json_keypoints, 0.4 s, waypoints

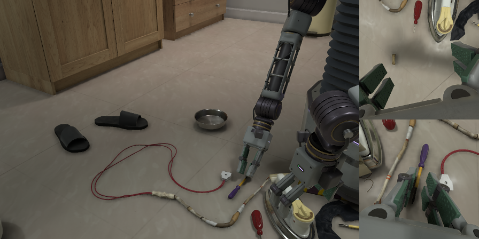R 459 -203 43, 58 28 -76, 43 -90 -1, 22. L 601 135 244, -2 -18 -98, -100 8 0, 112. Camera 1084 489 756, -41 -77 -49, -88 48 -2
{"right": {"points": [388.8, -237.1, 134.7, 449.7, -184.0, 43.6, 467.9, -222.1, 43.4]}, "left": {"points": [602.7, 156.5, 362.6, 534.8, 140.9, 244.7, 666.3, 129.8, 244.2]}}

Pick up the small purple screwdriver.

{"right": {"points": [389.7, -238.4, 125.4, 450.9, -185.9, 34.0, 469.1, -224.0, 34.1]}, "left": {"points": [602.6, 156.6, 362.7, 534.6, 141.0, 244.8, 666.2, 130.0, 244.3]}}
